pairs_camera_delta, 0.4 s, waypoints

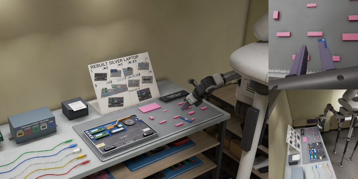R 278 97 1763, -41 56 72, 71 -30 64, 23. Base. Camera 962, 0 -90 -44

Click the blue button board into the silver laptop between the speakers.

position x=-1 y=+0 z=+0 rotation rx=+0.1 ry=+0.0 rz=-0.1 | base forward=+0 left=-18 turn_left=+0.0
